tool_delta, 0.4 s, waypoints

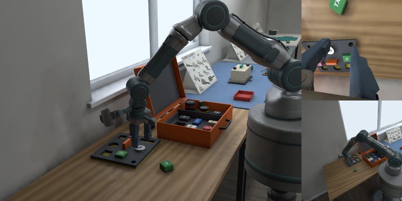R -80 569 1122, -8 99 12, -72 3 -69, 57. Base. Camera 685, -1 32 95, 100 3 0

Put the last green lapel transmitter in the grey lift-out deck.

R593447531501488528500
